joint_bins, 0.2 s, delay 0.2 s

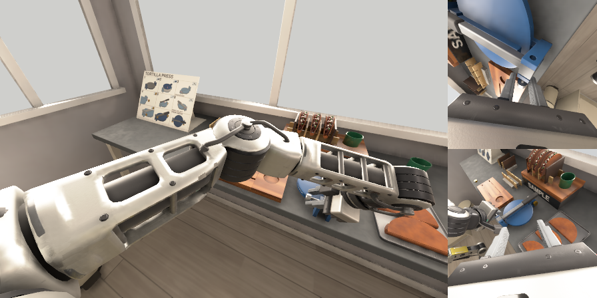R joints 75 70 -61 88 -60 65 -45, 528 -294 223, 42 67 -61, 85 -53 0, 60. L joints 90 -19 -107 56 -111 97 -11, 503 -67 61, 40 44 -80, -90 6 -42, 27. Torso joints 406. Base. Head 24 34. Camera 121 36 437, 75 34 -56, 41 -91 0

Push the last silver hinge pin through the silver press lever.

128 116 119 149 101 111 165 139 133 168 140 172 129 113 142 62 128 128 128 128 128 128
